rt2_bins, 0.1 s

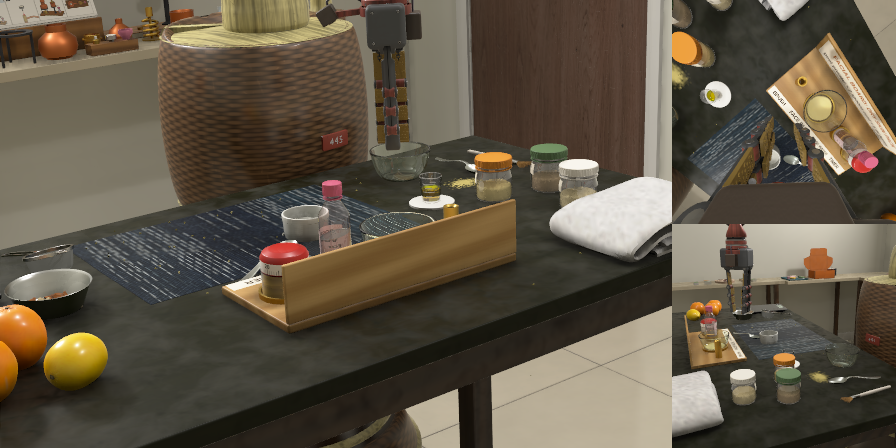R 577 -226 165, 2 -1 -100, 69 -72 1, 32. Camera 1656 -1291 540, -71 63 -32, 68 73 -6

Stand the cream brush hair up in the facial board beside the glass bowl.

0 122 145 127 128 128 152 193
